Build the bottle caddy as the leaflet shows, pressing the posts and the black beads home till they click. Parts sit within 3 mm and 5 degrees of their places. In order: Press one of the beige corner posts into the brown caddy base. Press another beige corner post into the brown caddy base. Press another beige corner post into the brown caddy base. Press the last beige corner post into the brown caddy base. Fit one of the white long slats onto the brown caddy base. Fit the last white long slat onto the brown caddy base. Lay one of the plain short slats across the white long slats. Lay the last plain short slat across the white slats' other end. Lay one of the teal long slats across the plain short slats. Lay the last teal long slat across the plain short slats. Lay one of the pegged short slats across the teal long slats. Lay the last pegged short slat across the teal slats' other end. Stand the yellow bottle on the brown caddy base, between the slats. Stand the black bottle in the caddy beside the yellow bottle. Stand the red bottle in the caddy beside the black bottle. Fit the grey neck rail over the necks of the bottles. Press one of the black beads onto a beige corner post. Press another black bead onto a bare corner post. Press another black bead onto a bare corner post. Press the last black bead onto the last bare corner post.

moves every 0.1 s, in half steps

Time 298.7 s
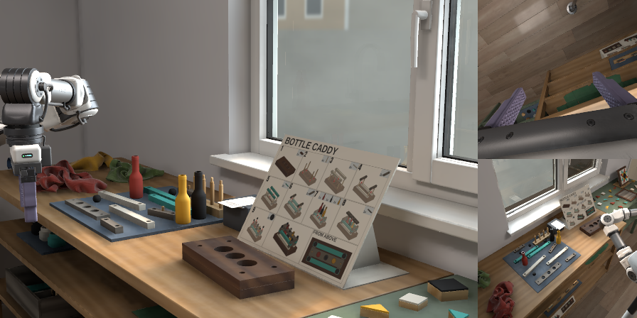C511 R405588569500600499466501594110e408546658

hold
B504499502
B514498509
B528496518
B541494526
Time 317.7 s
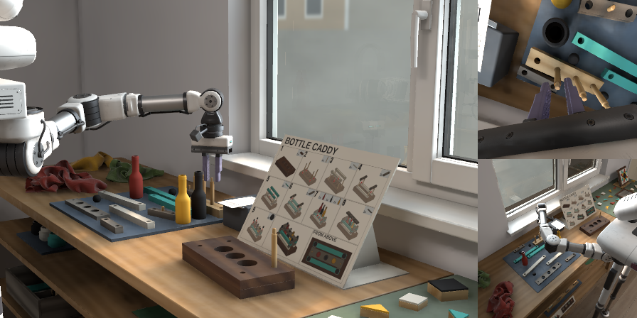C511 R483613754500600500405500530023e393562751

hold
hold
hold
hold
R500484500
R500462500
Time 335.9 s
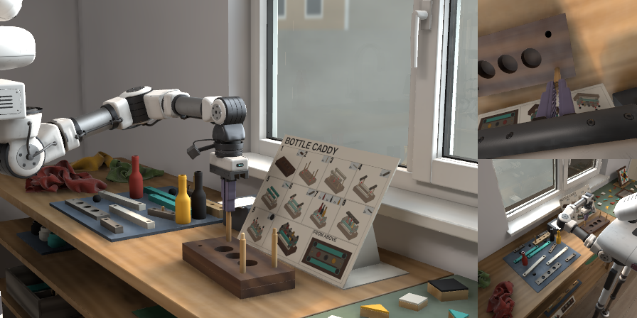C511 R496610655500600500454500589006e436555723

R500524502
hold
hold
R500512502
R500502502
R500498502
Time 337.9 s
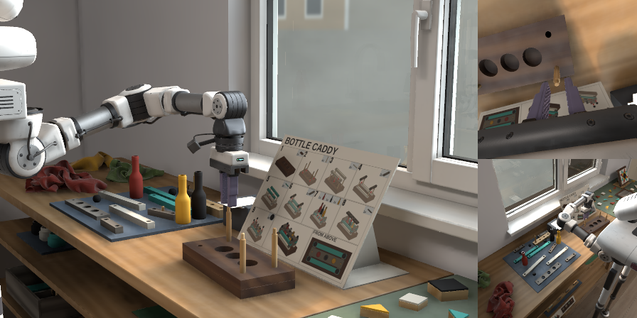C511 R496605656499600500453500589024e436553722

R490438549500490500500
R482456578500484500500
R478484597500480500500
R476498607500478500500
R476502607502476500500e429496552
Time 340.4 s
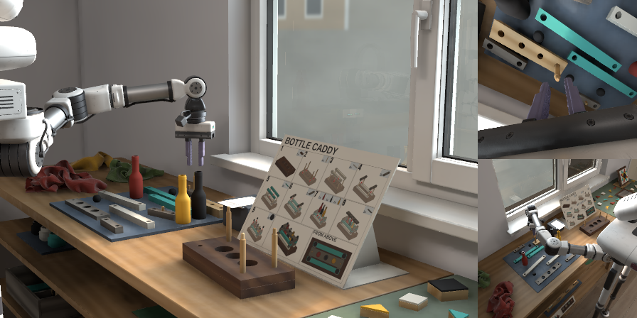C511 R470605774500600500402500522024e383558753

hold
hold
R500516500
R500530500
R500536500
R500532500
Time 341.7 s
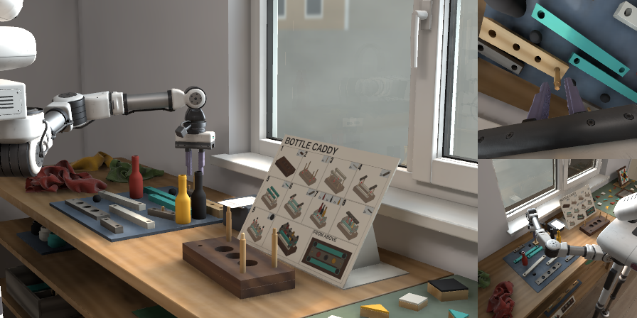C511 R470613774500600500402500522020e382561753

hold
hold
hold
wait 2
R500484500
R500464498
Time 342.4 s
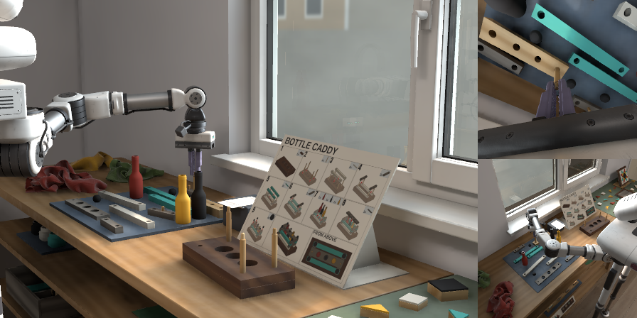C511 R470612774500600500402500522007e382561753

R502434498
R501412494
R502400481
R503400465
R505408446
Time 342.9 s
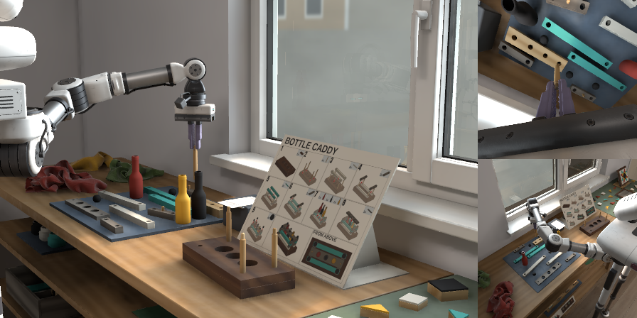C511 R470592771500600500402500522007e384550750

R504418432498502500500
R505428421
R507432417500502500500
R507440410500502500500
R506448407
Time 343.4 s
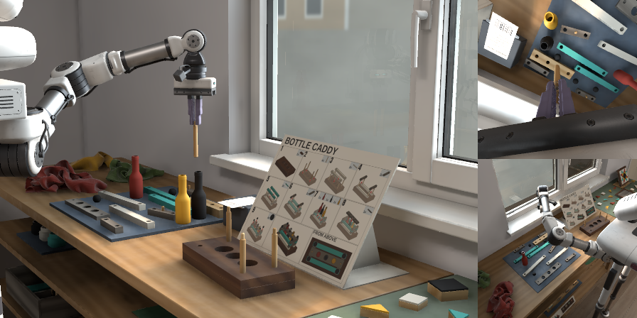C511 R472570749500600501403500523007e386539746

R505468401498502500500e510468481
R506488396
R508506394498502500500
R508516394498502500500
R508526394500502500500e530510498
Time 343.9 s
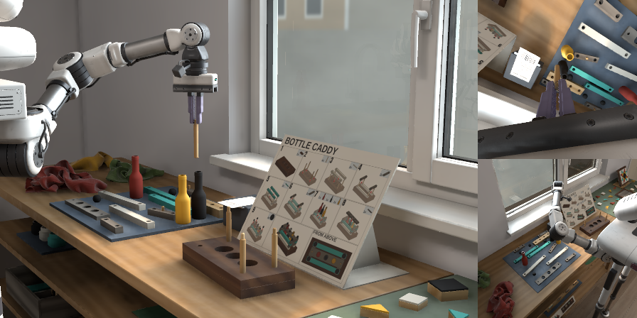C511 R474567721500600500403500525007e389533742

R508530396500502500500e541522501
R509534398e542518497
R509532398498502500500e541504489
R506532396498504500500e546502484
R506532396e559522487
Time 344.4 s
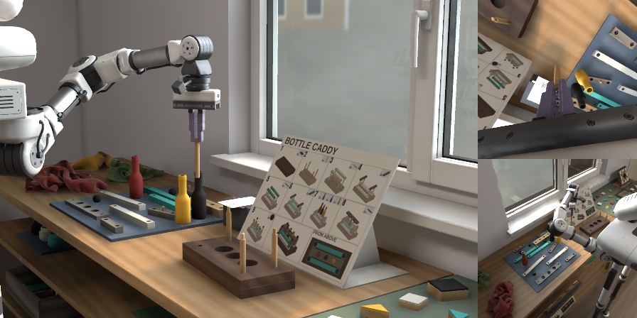C511 R476575696500600500404500526007e401536740

R507534398500502498500e564526484
R509534398500502498500
R506532396
R506532396500502500500e574524464
R507534398e577534461
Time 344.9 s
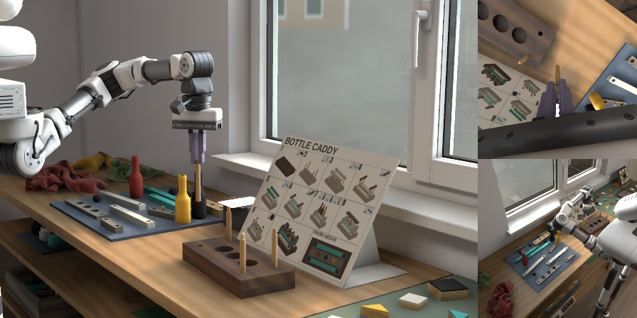C511 R478584666500600500404500528007e419541732

R508540402498502500500e566520455
R507556419e551514462
R505570440500502498500
R501564469
R500544490
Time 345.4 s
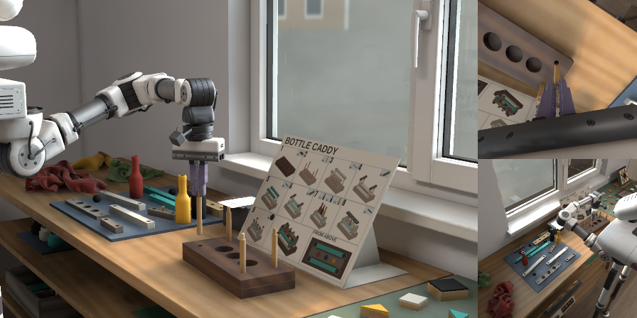C511 R480600647500600500405500530007e432546724

R500522498
hold
hold
hold
R500504502
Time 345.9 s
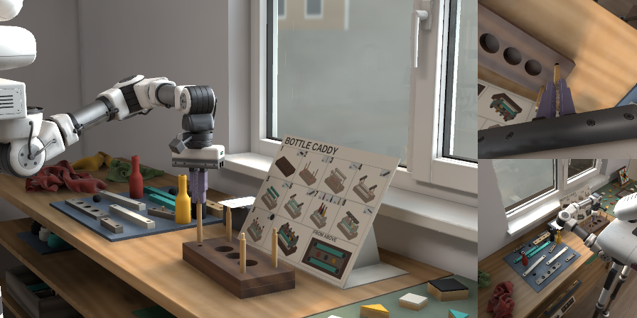C511 R479602647501600500405501530007e432548724

R502512502498500502500
R502516500
R500516500
R500518500
R500520500
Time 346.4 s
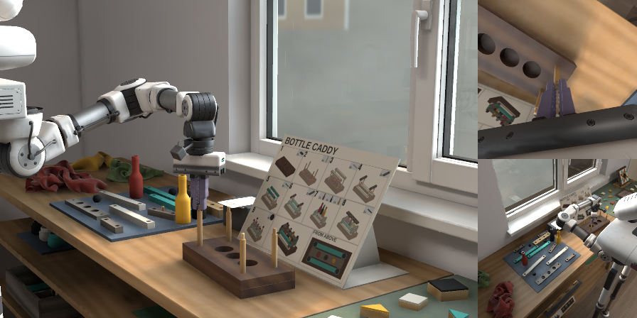C511 R480607647500600499405500530007e433550724

hold
R500504500
hold
hold
R500506500
R500512500
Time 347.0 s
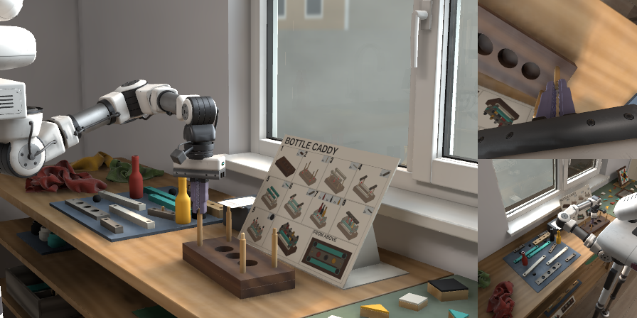C511 R480609647500600499405500530007e433551725

R500514500
R500514500
R500520500
R500524500
R500524502
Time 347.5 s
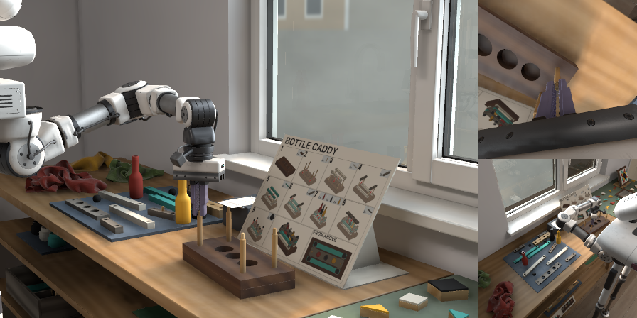C511 R480610646500600499405501530007e434552725

hold
hold
R500512502
R500504502
R500498502
R500494502
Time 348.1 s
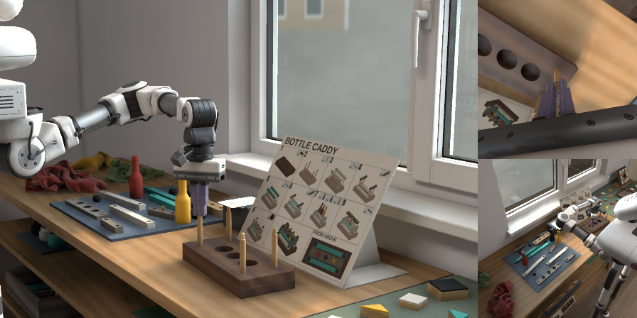C511 R480610647500600499405500530007e433552725

hold
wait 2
R498496500500500500530
R498498500
hold
R500498500
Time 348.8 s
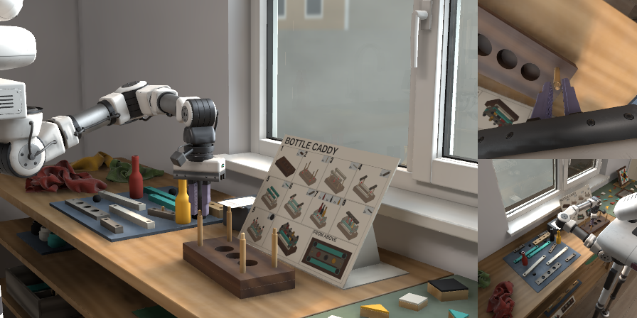C511 R480610647500600499405500530024e433551725

R500500500
hold
hold
hold
R500484500
R498466502
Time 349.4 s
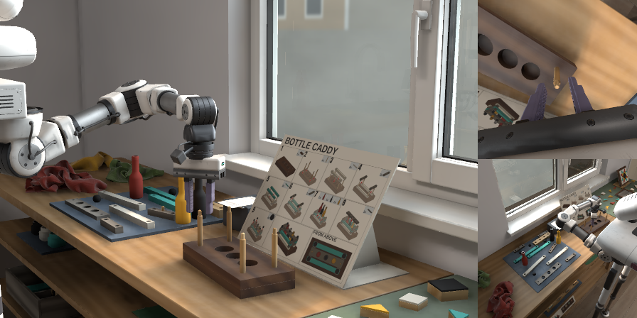C511 R480607647500600499405500530037e433551725

R490446519502494500500
R476440542502486500500
R461466566500478500500
R451502584500472502500
R446522591500470502500
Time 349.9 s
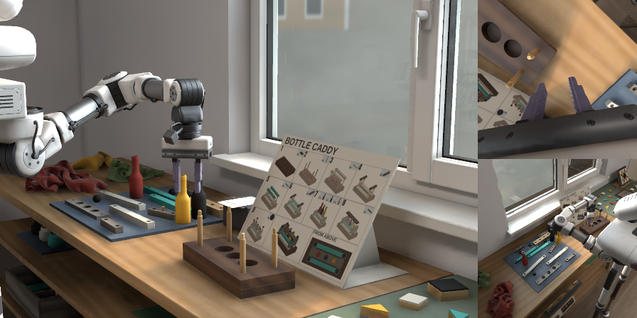C511 R471600662500600500401500513037e420546734

R446526591500470500500
R446528591500470500500
R446528593500470502500
R446528593500470502500
R446528591500470500500
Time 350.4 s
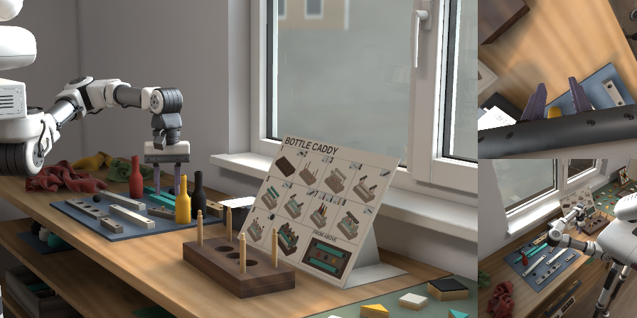C511 R458607685500600499401500487037e393550748

R446528589500468500500
R448528591502468502500
R448528591502470502500
R446528591500470502500
R446528591500470500500
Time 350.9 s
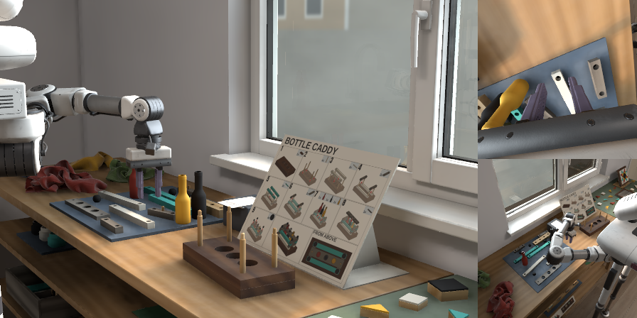C511 R442615712500600499410500457037e364556753

R450532589500472500500
R460540570502476500500
R470548549502482502500
R483548526
R494540511500498500500
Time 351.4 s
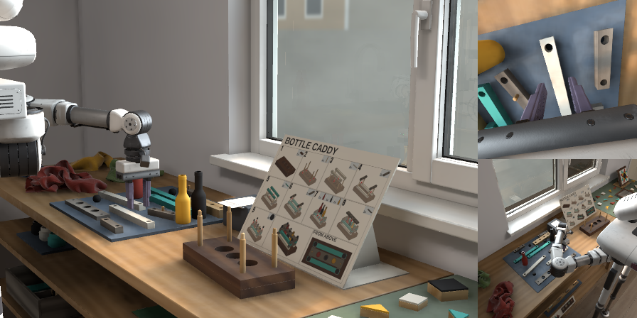C511 R433626726500600500418500443037e347562751

R498522502
hold
hold
hold
R502516500
R502530500
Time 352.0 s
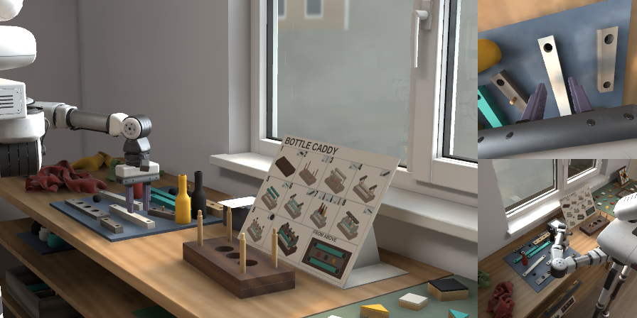C511 R433628726500600500418500443037e347564751

R500536502
R500534500
R500522500
hold
hold
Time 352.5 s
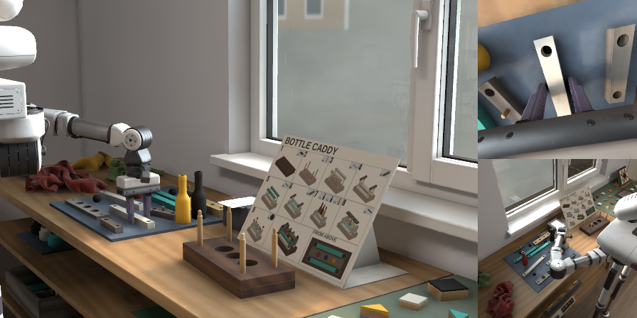C511 R433636726500600500418500443037e347567752

hold
R500500500500500500463
hold
hold
hold
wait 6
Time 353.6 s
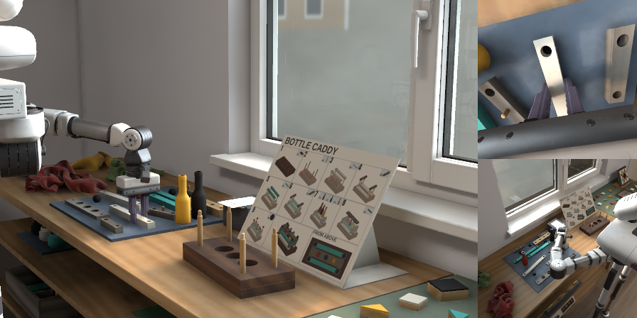C511 R433636726500600500418500443022e347567752

R500482500
R503464497
R513442483
R527428464
R547438441500502500500
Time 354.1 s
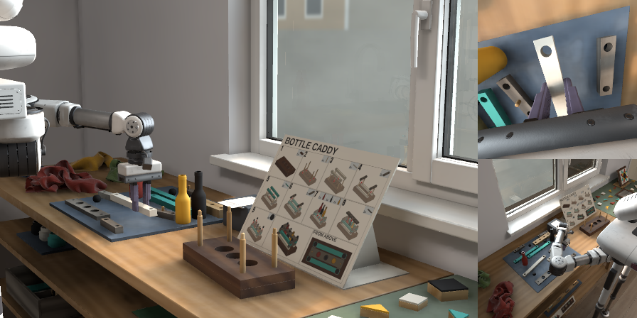C511 R436625722500600500418500443022e351561752

R559458424500504500500
R563470415
R565470414500502500500
R565472414500504500500
R565472414
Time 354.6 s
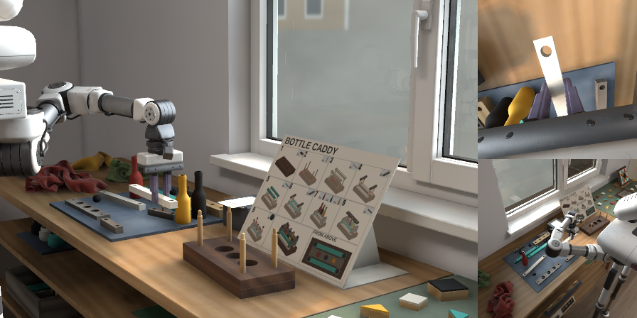C511 R453615700500600500416500446022e379553752

R565474414500502498500
R565474414500502498500
R565476414500504498500
R565476414500504500500
R565476414
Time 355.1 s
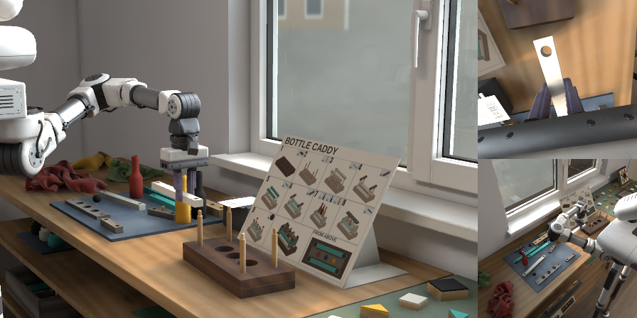C511 R471608677500600500415500448022e408547742

R565476414500502498500
R565478412500504498500
R567480412
R567480414500504498500
R567482414
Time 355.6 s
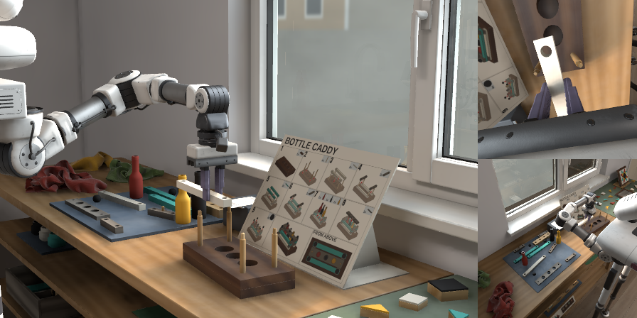C511 R487603656500600500413500450022e431545724

R567484414500504498500
R567486412
R567486412
R565488414500504498500
R561500421
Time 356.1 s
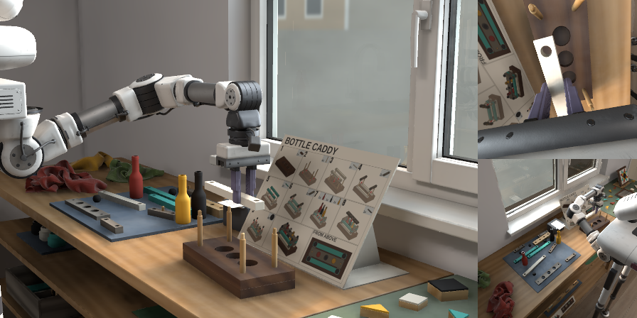C511 R506599630500600499412500453022e448546699

R553512433
R534524460
R515532484
R504522499
R500508502500502500500
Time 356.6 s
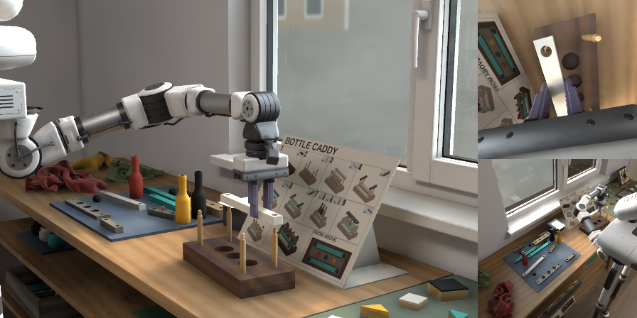C511 R514604620501600499412500453022e454550688

hold
hold
R501510504
R502518508
R501526506
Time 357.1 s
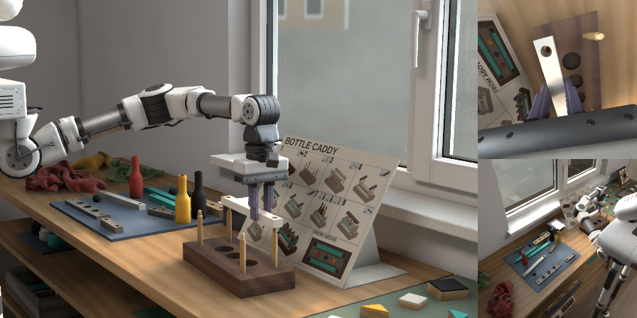C511 R514606621501600499411500454022e454551689

R500526502
R500524500
R500518500
R500510500
R500504500
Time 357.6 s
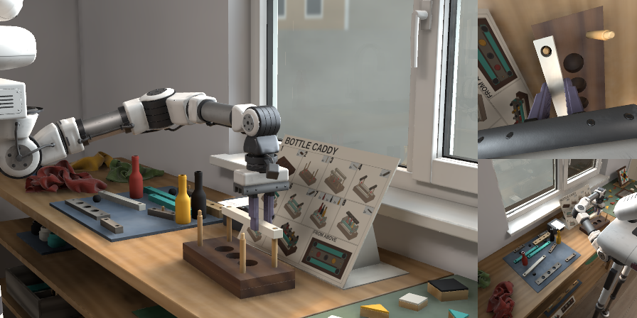C511 R514611621501600499411500454022e454553690

hold
hold
R500516500
R500536500
R500556500
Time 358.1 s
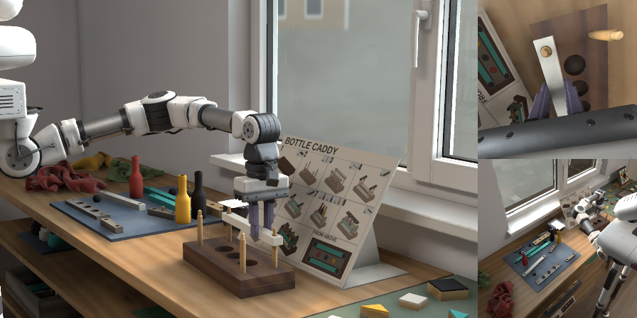C511 R514616621501600499411500454022e455555690

R500566500
R500558500
R502540500
R500520500
R500506500
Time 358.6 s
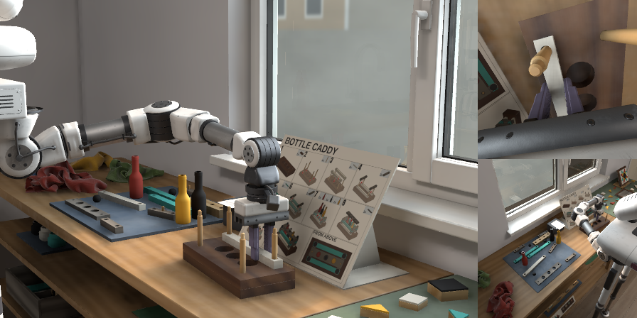C511 R514628621501600499411500454022e456561690

hold
hold
R500500500500502500513
hold
hold
hold
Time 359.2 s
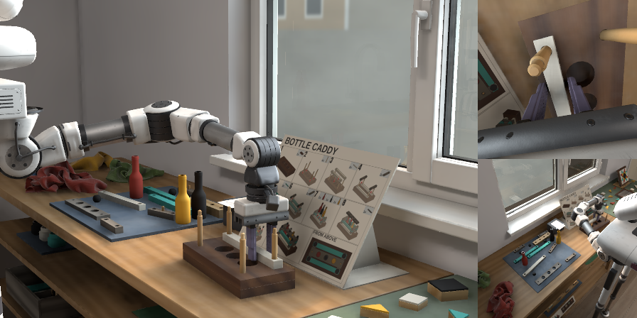C511 R514628621501600500411500455035e456561690

hold
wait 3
R500482500
R498462502
R491434516500498500500
R480420533
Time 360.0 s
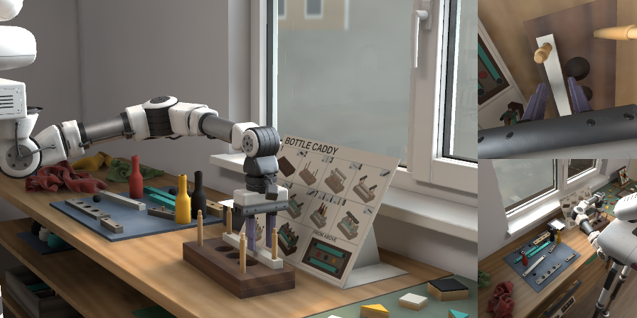C511 R514620623501600500411500454035e455557692

R466428559500498500500
R450448580500496500500
R445462594
R443468596500496502500
R441474597500496502500
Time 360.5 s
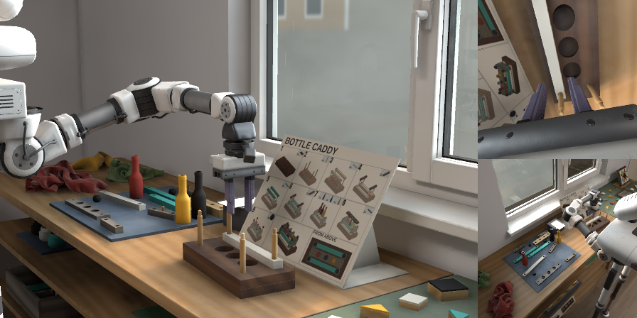C511 R501606643501600499412501452035e442548712

R441480597500496502500
R439484597500496502500
R440488599500496502500
R440492599500496502500
R441494599500496502500
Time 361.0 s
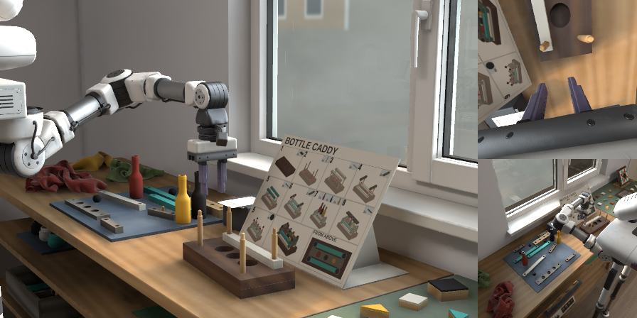C511 R485602669501600500414501448035e420544733

R441494599500496502500
R440494599500496502500
R439494597500496502500
R441494597500496502500
R441494597500496502500
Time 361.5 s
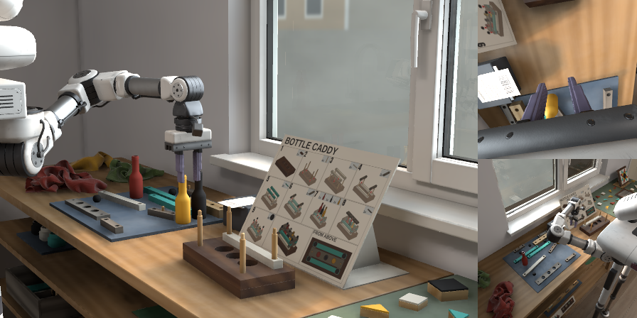C511 R469600695501600500416501445035e395546746

R441494597500496500500
R441494599500496500500
R441496599500496502500
R441504597500496502500
R441512597500496502500
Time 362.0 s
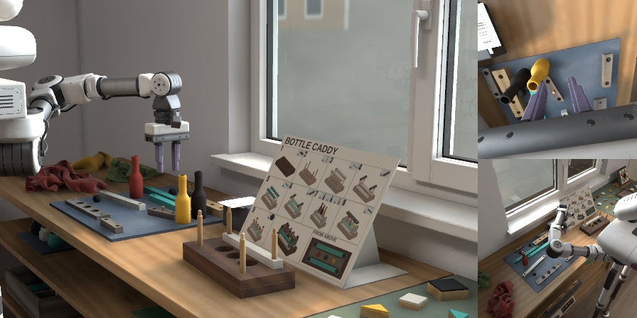C511 R453599721500600500418500442035e368550751

R443524594500496500500
R444534592500496500500
R446542591
R446542591502496502500
R444542590502496502500
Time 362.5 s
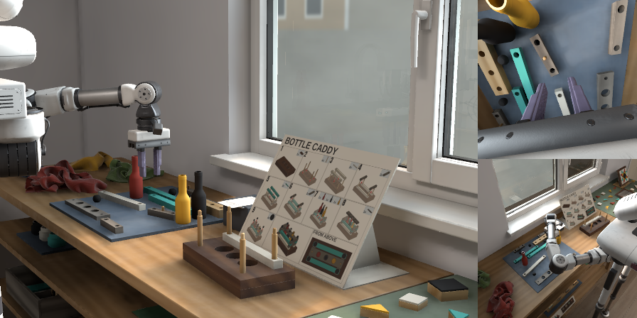C511 R439607744501600499420500440035e348559751

R444542590500496500500
R446542591500496500500e451538490
R448542589500496500500
R453548578
R463550563502496502500
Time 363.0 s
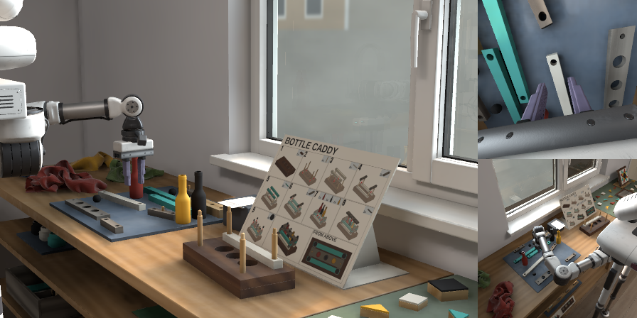C511 R423620770500600499422500437035e336568748

R477548538
R491540516
R497522505
hold
hold
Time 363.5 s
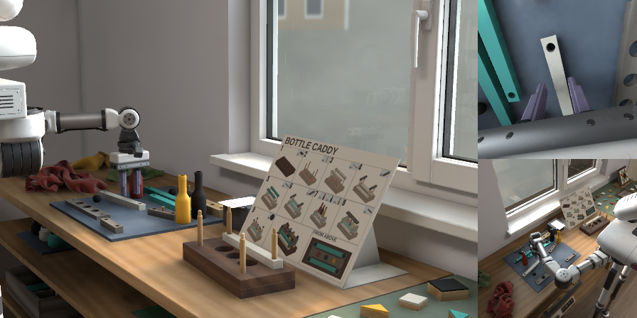C511 R420628775500600500423500436035e334572748

hold
R498516498
R495530497500498500500
R495538497
R498534498
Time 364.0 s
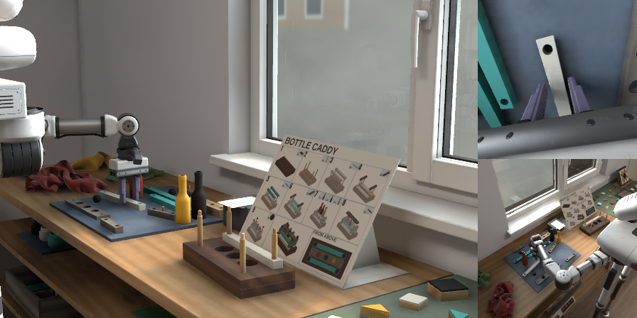C511 R419634774500600500424500435035e333575748

R500522500
hold
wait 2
R500500498500500500465
hold
R500500500
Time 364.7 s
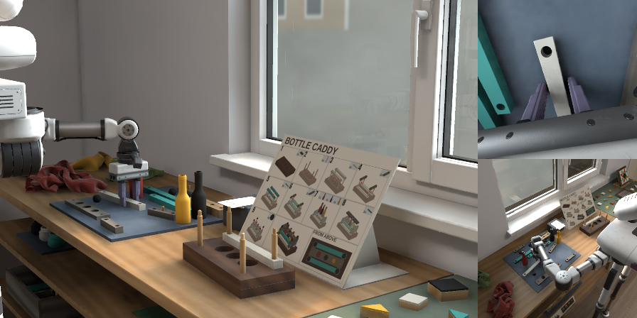C511 R419636774500600500424500435035e333576748

hold
hold
hold
hold
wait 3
R500482500
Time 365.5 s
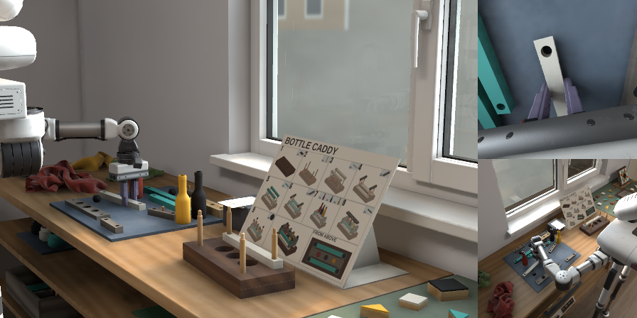C511 R419636774500600500424500435022e333576748

R502464498
R508440480
R520428459500502500500
R533438434500504500500
R541458413
